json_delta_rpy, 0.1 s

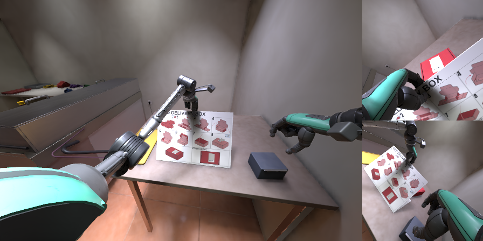R 533 -60 1115, 18 19 -97, 68 68 26, 32, tips 15 14 125, 15 79 125, 6 44 74, -10 40 66, -21 39 60. L 660 311 1069, -1 -2 -100, -95 -32 1, 4, tips 16 -45 122, 23 -65 124, 6 -63 124, -10 -43 56, -22 -41 51. Base. Head 31 26. Camera 112 48 1377, 73 47 -49, 52 -85 -4

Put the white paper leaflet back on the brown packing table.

{"left": {"position": {"x": 1.2, "y": 0.2, "z": 0.7}, "rotation": {"roll": 0.3, "pitch": 0.0, "yaw": 0.6}, "grip": 0.40, "thumb": {"thumb_x": -0.5, "thumb_y": 13.3, "thumb_z": 0.5}, "index": {"index_x": 0.1, "index_y": -7.1, "index_z": 1.0}, "middle": {"middle_x": -0.1, "middle_y": -5.9, "middle_z": 0.6}, "ring": {"ring_x": 0.0, "ring_y": 0.1, "ring_z": 1.1}, "little": {"little_x": 0.5, "little_y": 0.6, "little_z": 2.1}}}
